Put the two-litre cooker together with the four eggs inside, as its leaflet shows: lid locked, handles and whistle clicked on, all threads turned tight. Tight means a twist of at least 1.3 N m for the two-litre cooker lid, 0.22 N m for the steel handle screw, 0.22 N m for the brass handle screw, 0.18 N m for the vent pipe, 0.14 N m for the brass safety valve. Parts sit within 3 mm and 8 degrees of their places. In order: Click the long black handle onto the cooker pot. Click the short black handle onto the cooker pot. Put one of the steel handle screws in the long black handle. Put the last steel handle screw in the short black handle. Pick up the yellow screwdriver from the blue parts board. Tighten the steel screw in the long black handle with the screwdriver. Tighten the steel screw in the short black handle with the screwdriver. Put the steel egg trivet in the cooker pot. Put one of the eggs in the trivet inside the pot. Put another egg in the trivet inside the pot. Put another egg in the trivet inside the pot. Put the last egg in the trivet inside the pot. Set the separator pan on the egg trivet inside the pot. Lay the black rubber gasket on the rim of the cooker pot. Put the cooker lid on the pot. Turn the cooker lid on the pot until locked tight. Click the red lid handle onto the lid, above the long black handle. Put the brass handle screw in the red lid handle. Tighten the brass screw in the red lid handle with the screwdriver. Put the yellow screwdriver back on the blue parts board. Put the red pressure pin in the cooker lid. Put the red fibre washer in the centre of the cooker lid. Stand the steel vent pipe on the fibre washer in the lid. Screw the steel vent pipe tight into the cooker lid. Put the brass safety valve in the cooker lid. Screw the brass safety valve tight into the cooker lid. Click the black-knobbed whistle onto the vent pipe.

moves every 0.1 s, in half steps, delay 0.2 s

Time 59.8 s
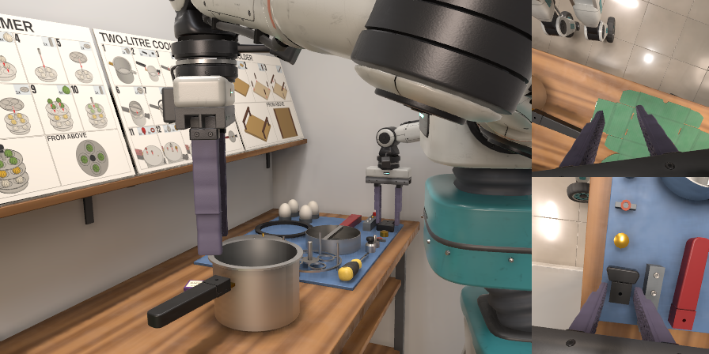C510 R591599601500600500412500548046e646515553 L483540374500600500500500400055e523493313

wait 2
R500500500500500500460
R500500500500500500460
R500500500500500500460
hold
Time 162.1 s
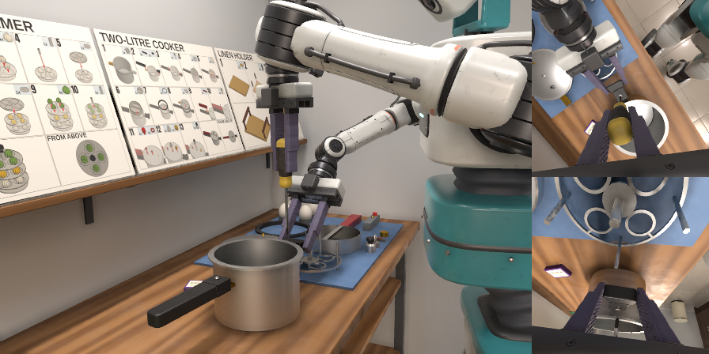C510 R511582495462571441584500445053e600509568 L508538489500600500568500426029e508480415

L502500500500388500500
L500500500500388500500
L500498498500386500500e508478497
L500500500500386500500
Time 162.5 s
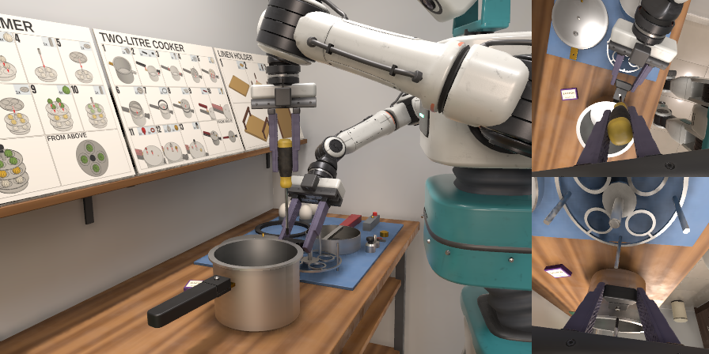C510 R511582495462571441584500445053e600509568 L508538489500600500600500503029e509477414

L502498500500386500500
L500500500500386500500
L500500500498388500500
L502500500498388500500
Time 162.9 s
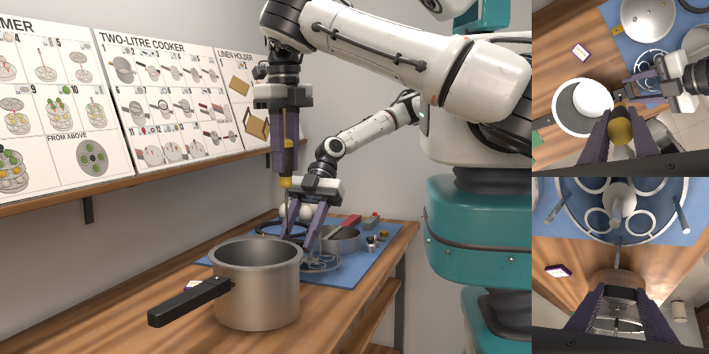C510 R511582495462571441584500445053e600509568 L508538489501600500563499578029e510473414

L502498502500394500500
L500500500500434500500
L500500500500476500500
hold
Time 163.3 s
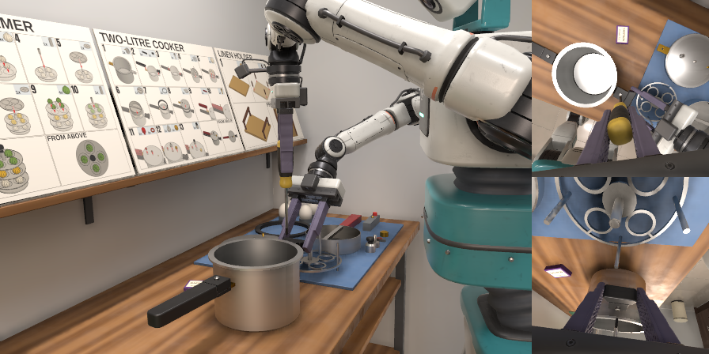C510 R511582495462571441584500445053e600509568 L508538489500600500485500599029e513470414

hold
L500502500
L500504500
L500510500500502500500
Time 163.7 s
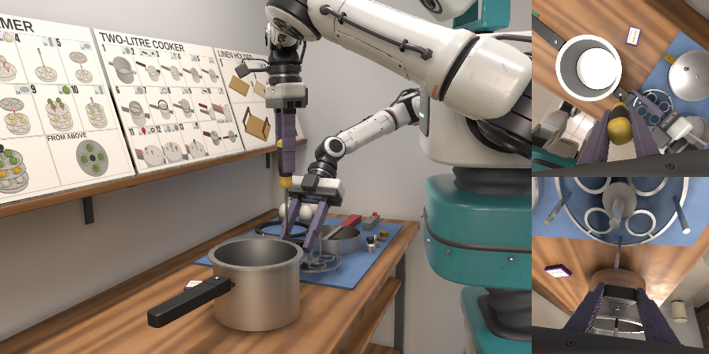C510 R511582495462571441584500445053e600509568 L508538489500600500474500597029e513469414

L500514498
L500516498
L500516500
L500514502
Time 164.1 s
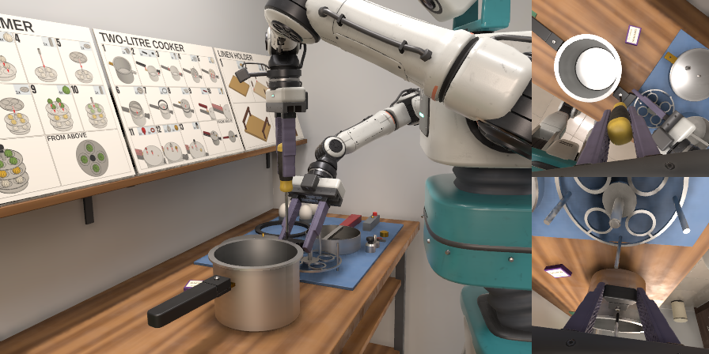C510 R511582495462571441584500445053e600509568 L508541489500600500475500597029e512470414

L502510500
L502510500
hold
hold
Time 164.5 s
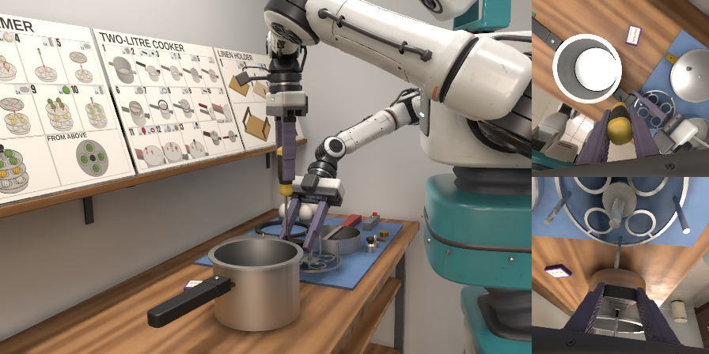C510 R511582495462571441584500445053e600509568 L508542489500600500475500597029e512471414

L500510500500548500500
L500510500500596500500
L500510500500614498500
L500510500500616498500
L500510500500616498500e492516499
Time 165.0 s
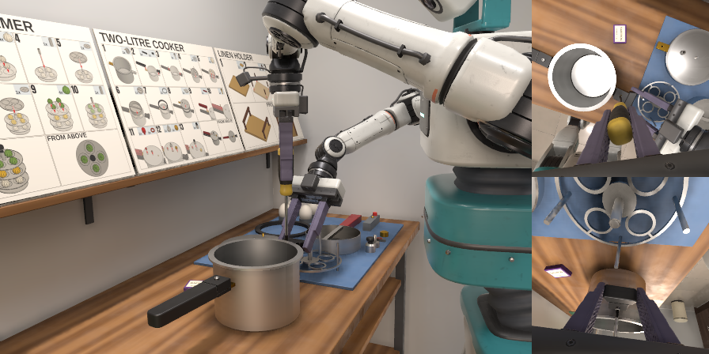C510 R511582495462571441584500445053e600509568 L508542489500600500510500600029e511472414

L500510500500616500500
L500510500500616500500
L500510500500616498500
L498510502500616498500
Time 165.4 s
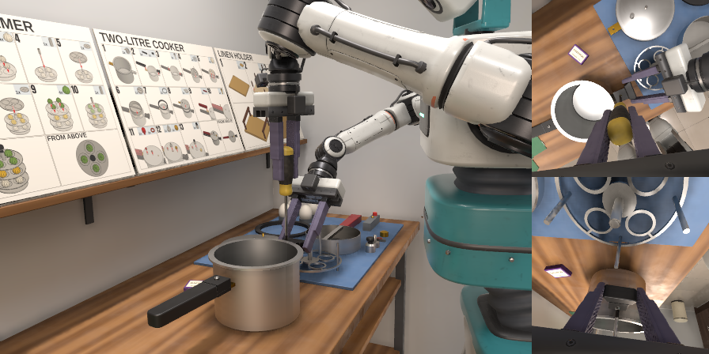C510 R511582495462571441584500445053e600509568 L508542489499600500582500558029e509476414

L500510502500618498500
L500510502500618498500
L500510500502616498500
L502510500502616498500
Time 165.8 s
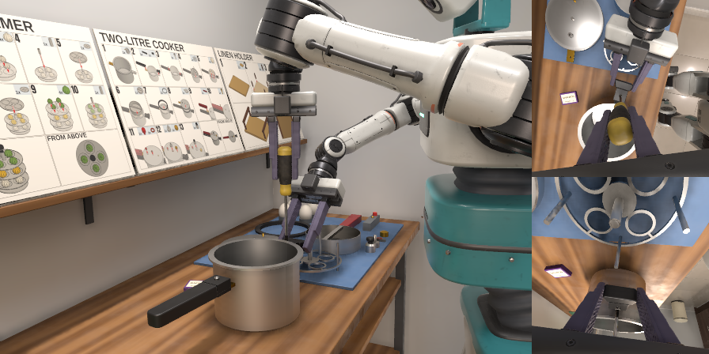C510 R511582495462571441584500445053e600509568 L508542489500600500597500475029e508479414

L502510502500616498500
L502510502500616498500
L502510502500616498500
L502510502500616498500
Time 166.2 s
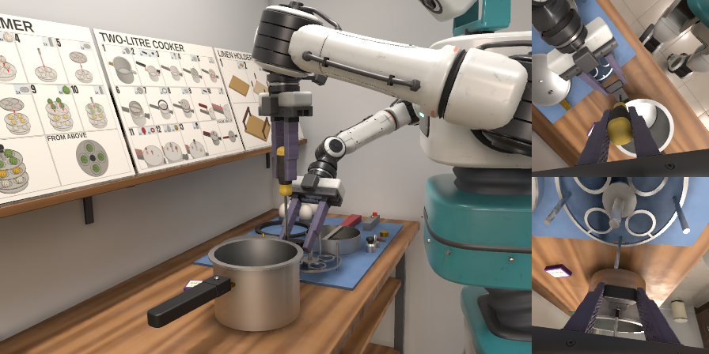C510 R511582495462571441584500445053e600509568 L508542489500600500543500410029e507483414

L502510502500616498500
L502510500500616498500
L502510500500616498500
L502510500500618498500
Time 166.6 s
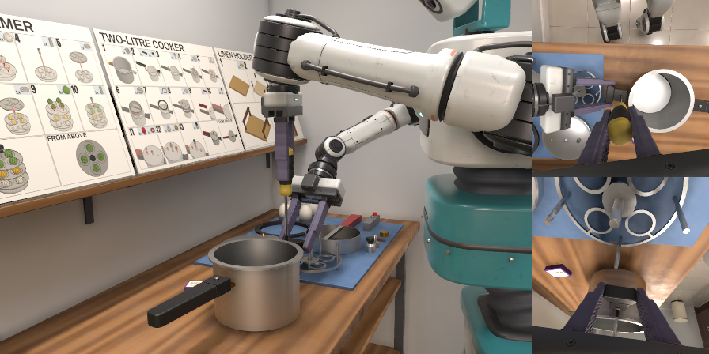C510 R511582495462571441584500445053e600509568 L508542489500600500460500408029e506485415

L502510500500610498500
L502510500500568500500
L502506500
L500492500500500498500
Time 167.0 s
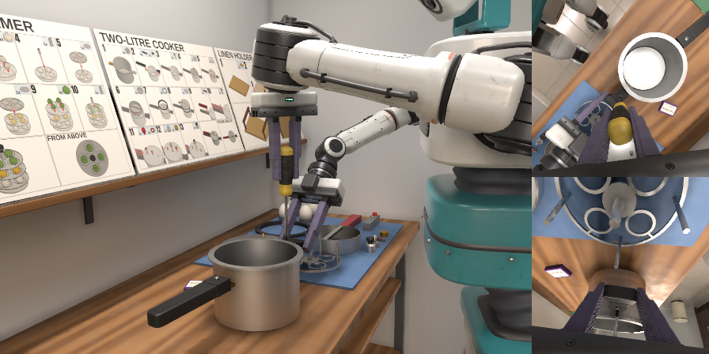C510 R511582495462571441584500445053e600509568 L508542489500600500405500470029e506487415

L500476500500484498500
L502472500500444500500
L500484500500406500500
L498496500500390500500
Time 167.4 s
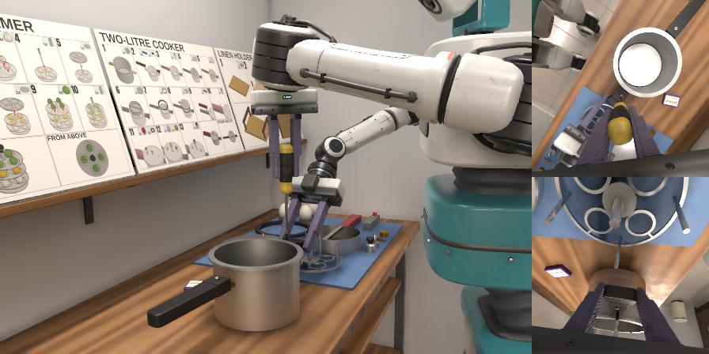C510 R511582495462571441584500445053e600509568 L508540489500600500403500474029e506486415

L498498500500388500500
L500498500500388500500
L500500500500386500500e504484497
L500500500500386500500
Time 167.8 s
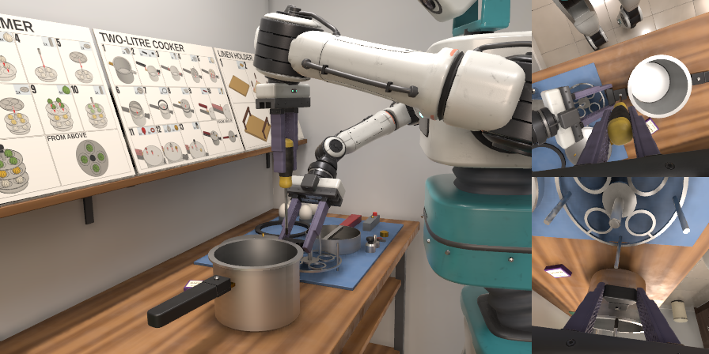C510 R511582495462571441584500445053e600509568 L508538489500600500448500414029e507484415

L500500500500386500500
L500500498502386500500
L500500498502388500500
L500498500500388500500
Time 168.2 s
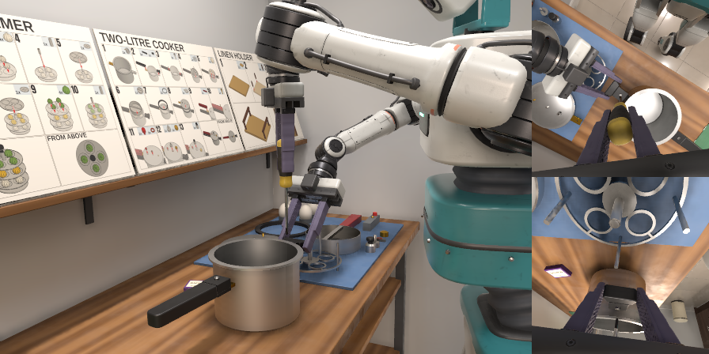C510 R511582495462571441584500445053e600508568 L508538489500600500531500405029e508481415

L500498500500386498500
L500500500500386500500
L500500498500386500500
L502500500500386500500e510478497
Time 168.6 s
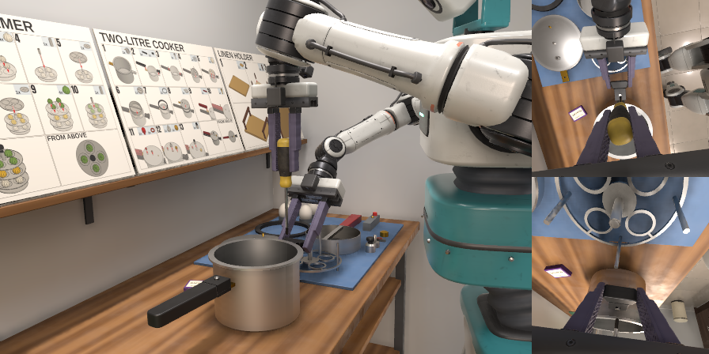C510 R511582495462571441584500445053e600508568 L508538489500600500592500461029e508478414

L500500500500388500500
L500498500500388500500
L500498500500386500500
L502500500500386500500
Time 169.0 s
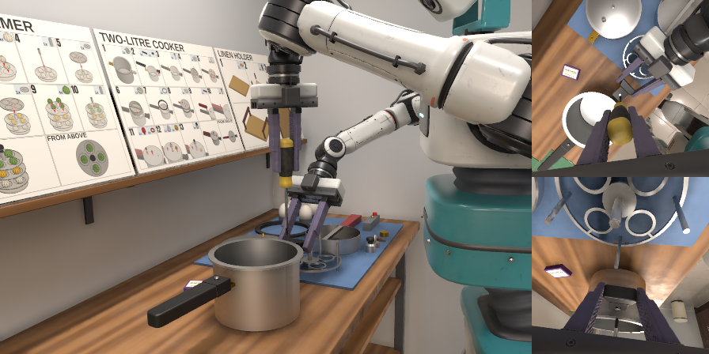C510 R511582495462571441584500445053e600509568 L508538489500600500590500544029e510474414

L502500500500386500500
L500500502500388500500
L500500500500396500500
L500500500500434500500
